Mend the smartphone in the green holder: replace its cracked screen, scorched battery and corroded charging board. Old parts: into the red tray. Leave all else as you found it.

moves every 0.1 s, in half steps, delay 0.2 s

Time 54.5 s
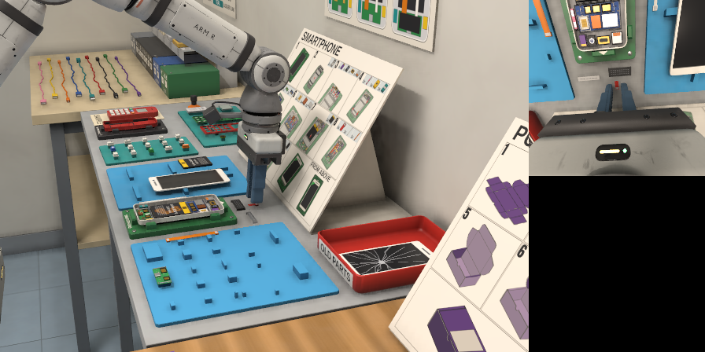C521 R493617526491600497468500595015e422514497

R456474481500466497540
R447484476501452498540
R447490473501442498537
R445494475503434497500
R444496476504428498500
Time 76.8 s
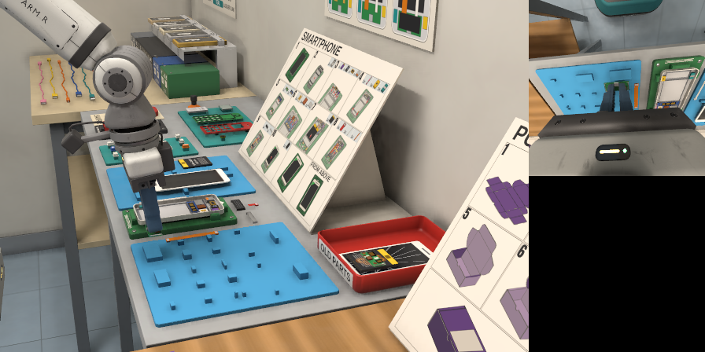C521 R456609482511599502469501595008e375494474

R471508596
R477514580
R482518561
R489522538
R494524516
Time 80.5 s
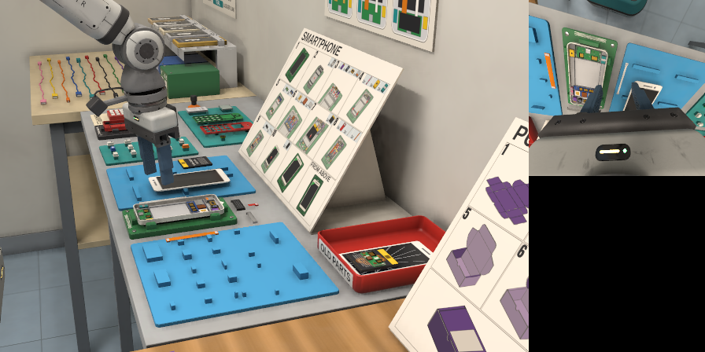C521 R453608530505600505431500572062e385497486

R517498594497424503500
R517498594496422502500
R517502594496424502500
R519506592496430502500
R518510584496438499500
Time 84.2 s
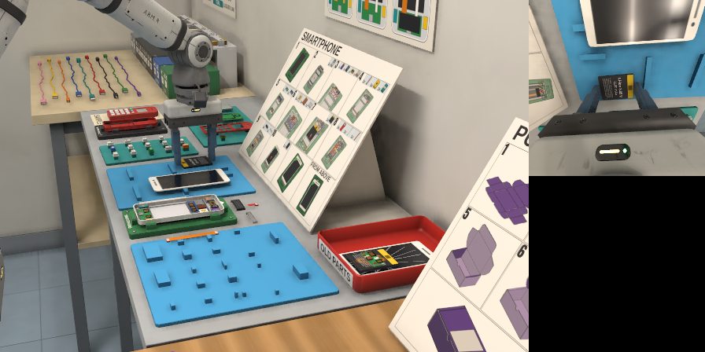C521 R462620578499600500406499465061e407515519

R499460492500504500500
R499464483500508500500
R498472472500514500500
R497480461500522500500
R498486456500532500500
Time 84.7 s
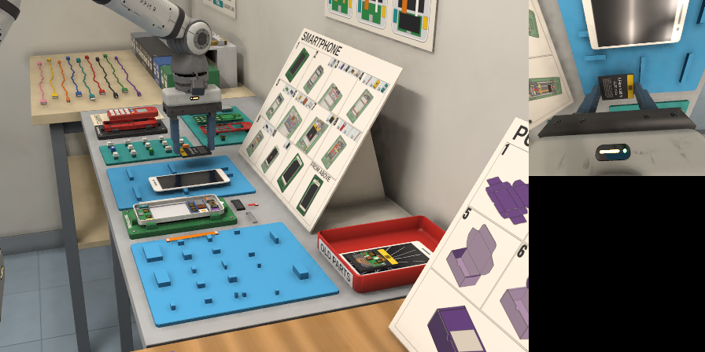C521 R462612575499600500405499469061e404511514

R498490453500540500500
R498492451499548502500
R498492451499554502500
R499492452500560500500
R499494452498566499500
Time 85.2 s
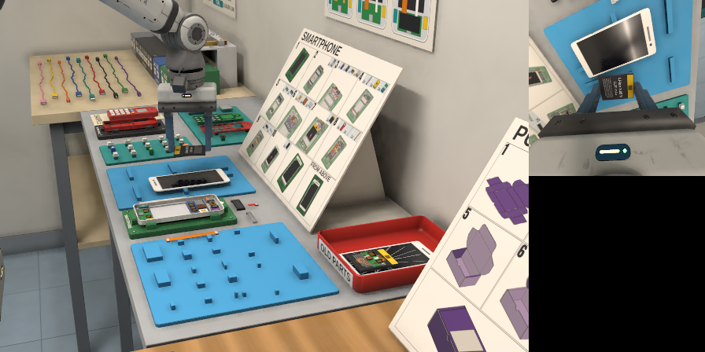C521 R461609563499600500400499505061e401506506

R498496451498570499500
R498496451500574500500
R498496451500578500500
R498498451499580502500
R496498452499582502500
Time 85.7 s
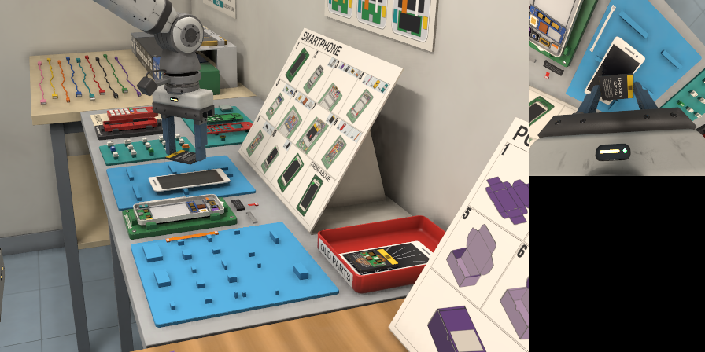C521 R461608549500600500424500565061e397502498

R498498451500582500500
R498500451500582500500
R498500451500582500500
R499500452498582499500
R499500452498580499500
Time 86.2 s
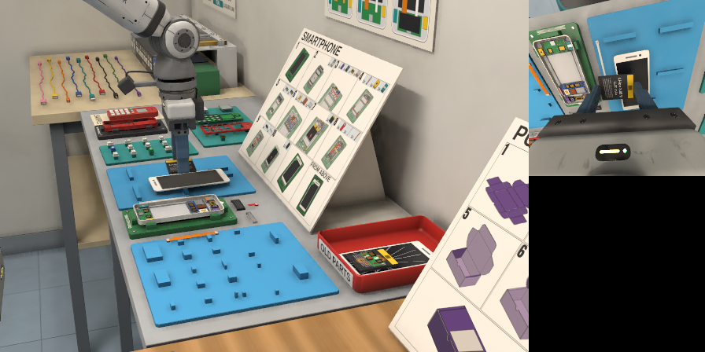C521 R460608536499600500491500600061e394500492

R496502452499576502500
R496504452500572500500
R496504455500568500500
R497504458500562500500
R498506462500556500500
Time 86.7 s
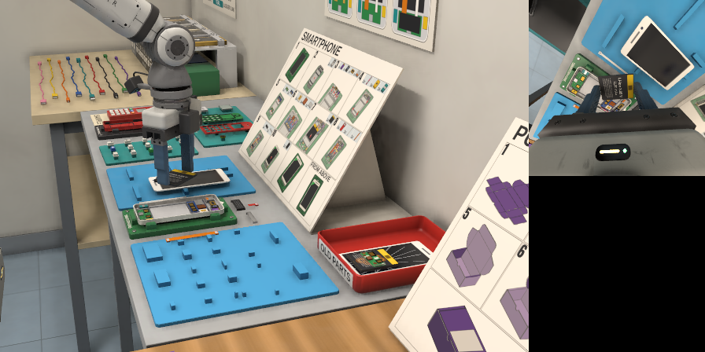C521 R459608523499600500560501580061e390498487

R499508465498552499500
R500508469497544500500
R499508473500536500500
R500512479500526500500
R497514485500518500500
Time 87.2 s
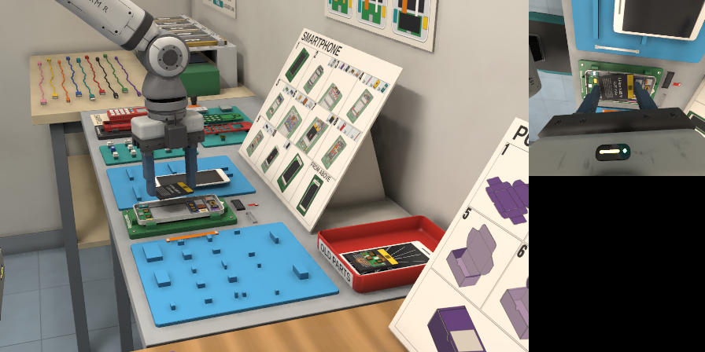C521 R459610513499600499590501543061e389497484

R499516492
R500516497500502500500
R500512500
hold
hold
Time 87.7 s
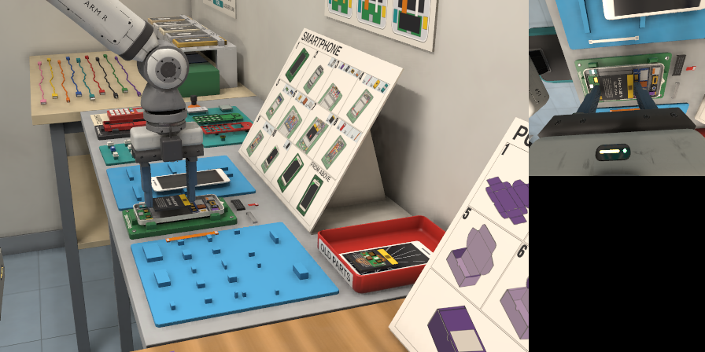C521 R459614510499600499595501532061e391498484

hold
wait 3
R500504500500502500500
R498510499502502501500
R498512499
R500508500
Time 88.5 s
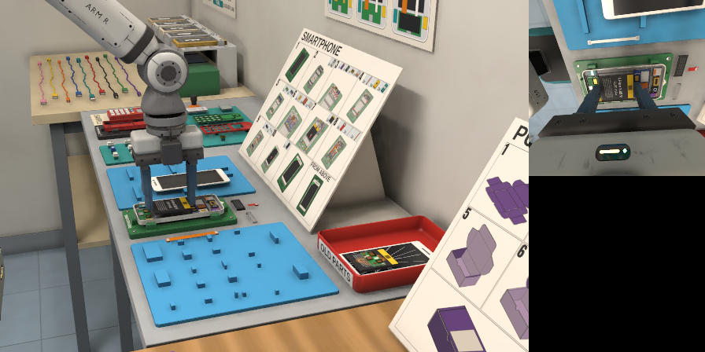C521 R458616510499600500595501532061e392498484

hold
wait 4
R500500500500500500514
R500500500500500500507
hold
hold
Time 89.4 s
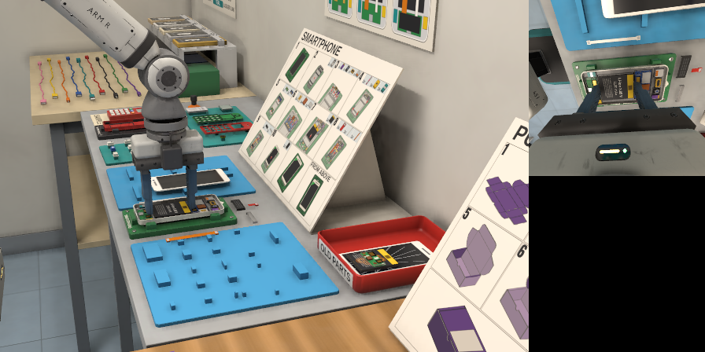C521 R458617510498600500595501532065e393498484

hold
hold
R500490500
R502482501
R507476504500492500500
R516476509500482500460
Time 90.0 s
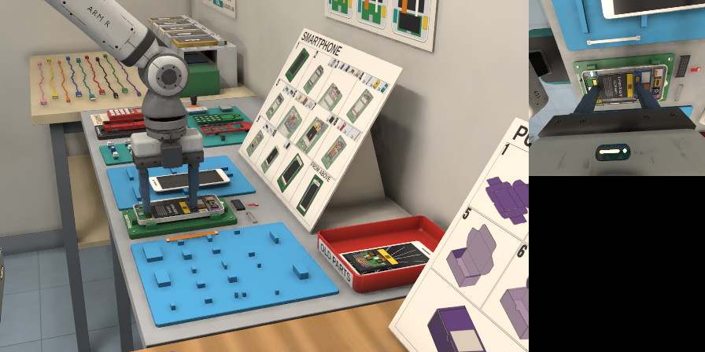C521 R459615511498600500595501532068e392498484

R528478513502468501460
R540482518503454503460
R549488523504442501460
R553492527504432501462
R553494527503426503500
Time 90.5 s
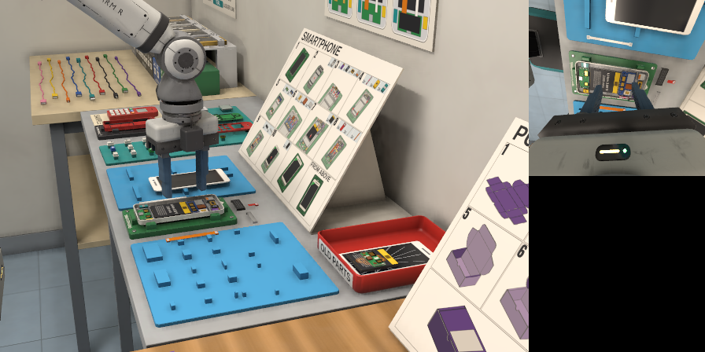C521 R467610515497600501578501562044e396499486

R555498525502422504500
R555500525502420504500
R555504525502420504500
R553506524500426503500
R550510522502434501500
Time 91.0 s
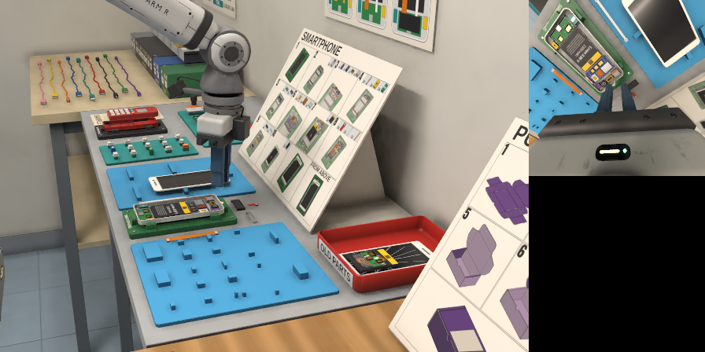C521 R482609522492600500516501599015e410506491

R544514519502446501500
R537518516500458503500
R524526512499474502500
R513532506500488500500
R503532503
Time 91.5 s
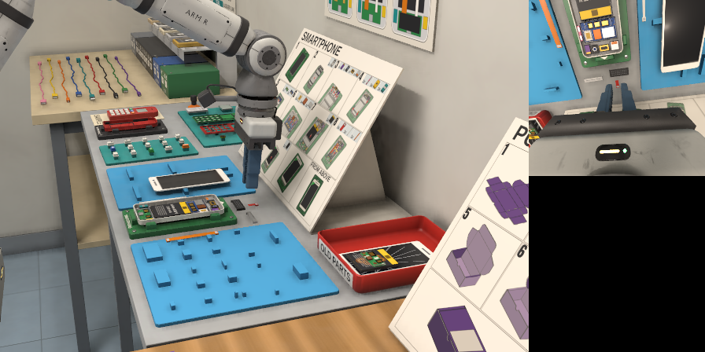C521 R493614527490599497471500596015e421514497

R500526500501498498500
R500514500
R500504500
hold
hold
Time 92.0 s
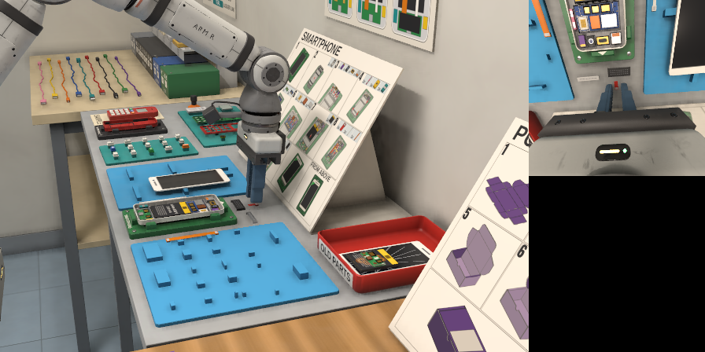C521 R494619527491600497468500595015e423516497

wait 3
R498506499
R498512496499500502500
R500512497
R500506500
R500502500
hold
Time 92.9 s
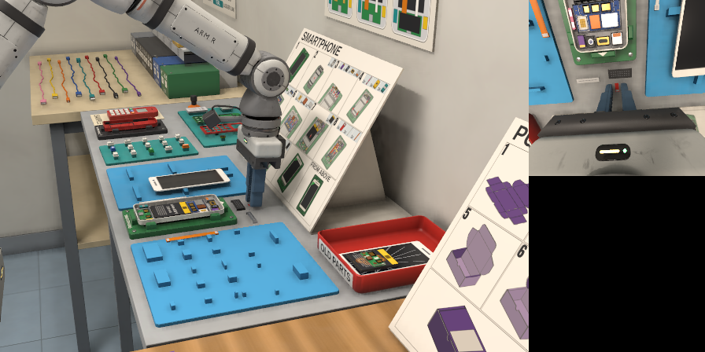C521 R493622526490599496469500595015e424517498

R500500500500500500493
hold
hold
hold
R500500500500500500497
hold
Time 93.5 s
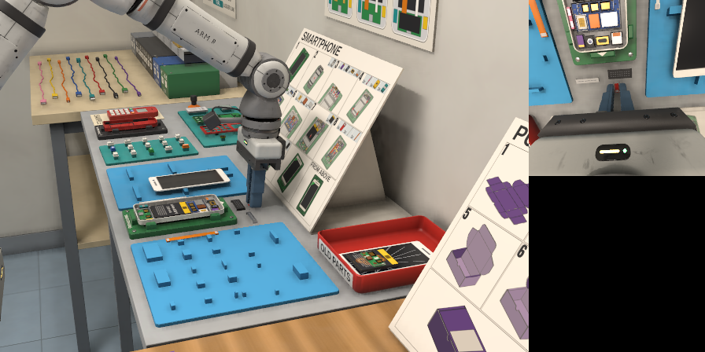C521 R493622526490599496469500595008e424517498

R500500500500500500497
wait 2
R500484500
R498466499
R487450494
R470444485
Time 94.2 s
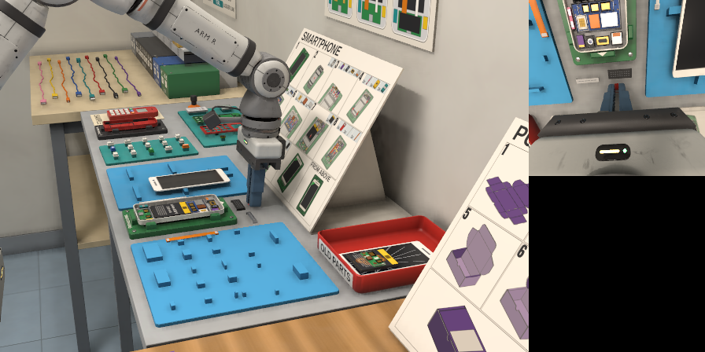C521 R494619526490599497469500595007e423516497

R444454470
R422472459
R416490457
R422502459
R435514465
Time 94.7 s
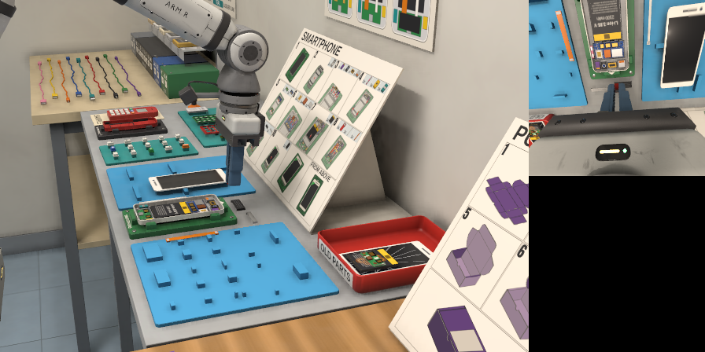C521 R480609520491600497468500595007e407505490

R451520474
R474524488
R490522497
R498514499499500502500
hold
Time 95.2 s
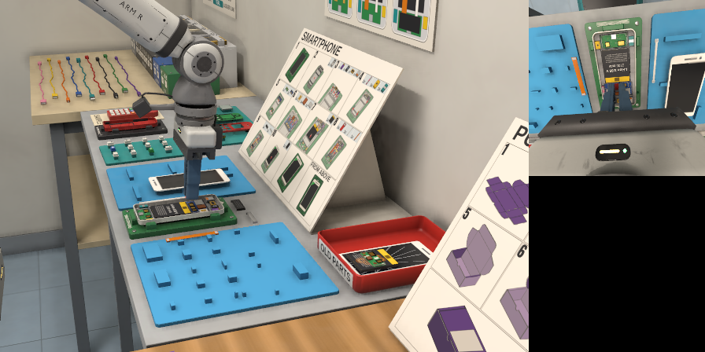C521 R467613513491599497469500595007e401501487

R500500500
hold
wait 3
R500506503
R500510503
R500512503
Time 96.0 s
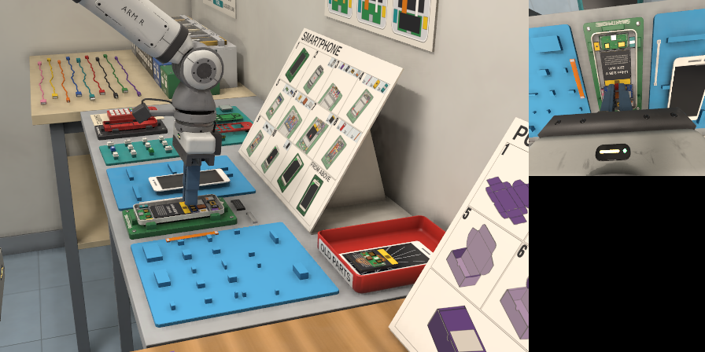C521 R466615513490599496469501595007e402502488

R500508500
R500504500
R500502500501500498500
hold
hold
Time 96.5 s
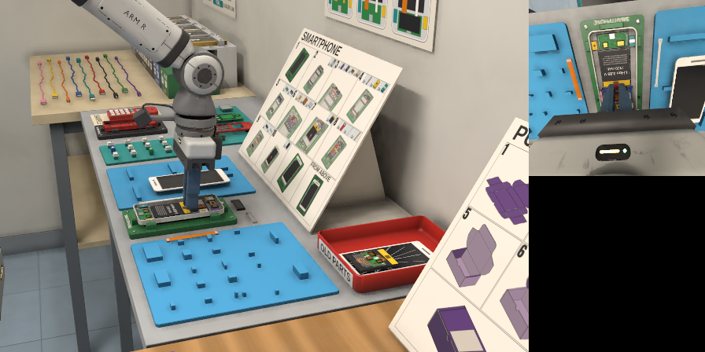C521 R466617513490599496469500595007e403502488

hold
hold
R502500501500500500508
hold
hold
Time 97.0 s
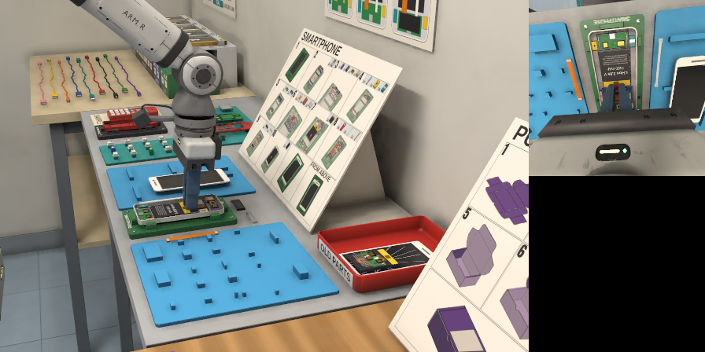C521 R466617513490599496469500595007e403502488

hold
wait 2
R498492499
R498482499500500500540
R499476502500494500540
R496478505500484500540
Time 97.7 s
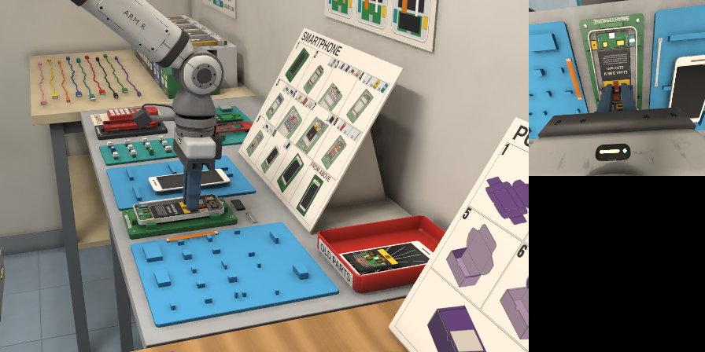C521 R467616513491599497469500595015e402502488

R489480509499470502540
R484482513499458502540
R480484517499444502540
R476488522500434500540
R474494525499428502534
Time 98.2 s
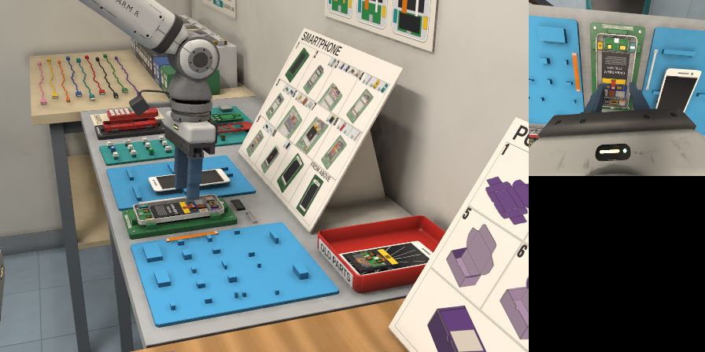C521 R464610516491599494445500583054e397500488

R474498525499424502500
R475500526499422502500
R476502525499424502500
R479508522499428502500
R482510518500434500500
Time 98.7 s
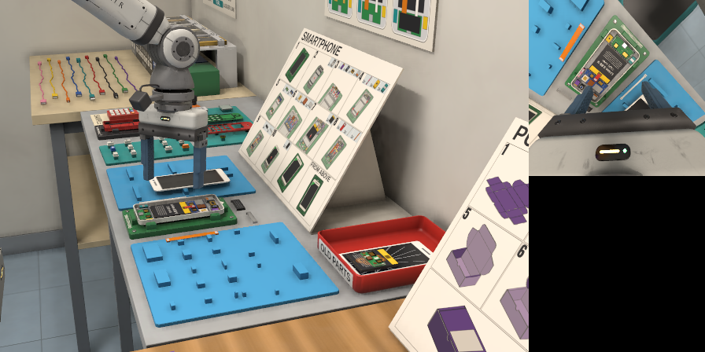C521 R457609522497599488404500528092e392499490

R484512515500444500500
R488516514500454500500
R492520509500468500500
R496522505500482500500
R499524502
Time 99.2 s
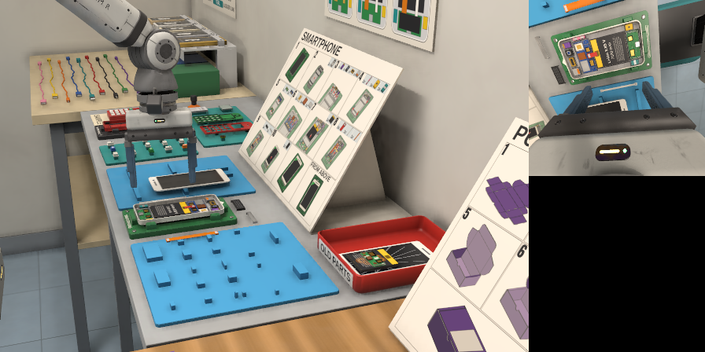C521 R453613527503599488403499474092e390499491

R500524500500498500500
R498514499
hold
hold
hold
